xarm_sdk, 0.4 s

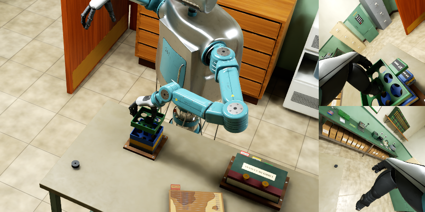R 470 -51 517, 0 0 -100, 100 0 0, 96, tips 15 -12 123, 21 106 124, 4 106 125. L 369 169 157, 0 -1 -100, -59 80 -1, 60, tips 15 -9 124, 21 -84 125, 4 -85 125. Base. Camera 1111 1349 1530, -41 -60 -68, -86 50 9
right.set_servo_cartesian([469.8, -51.1, 516.7, -179.8, -0.1, 90.1])
right.set_gripper_position(850)
right.move_thumb(15.0, -12.0, 123.1)
right.move_index(21.2, 105.6, 124.3)
right.move_middle(4.0, 106.3, 125.3)
left.set_servo_cartesian([368.5, 168.8, 157.3, -179.6, -0.1, -143.6])
left.set_gripper_position(532)
left.move_thumb(15.2, -9.5, 124.4)
left.move_index(20.8, -84.3, 125.4)
left.move_middle(3.8, -84.7, 125.2)
base.move(0.0, 0.0, 0.0)

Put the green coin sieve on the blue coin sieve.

left.set_servo_cartesian([368.5, 168.3, 133.8, -179.6, -0.7, -143.5])
left.set_gripper_position(398)
left.move_thumb(17.2, -39.3, 119.4)
left.move_index(20.9, -66.6, 123.5)
left.move_middle(4.1, -73.7, 123.3)
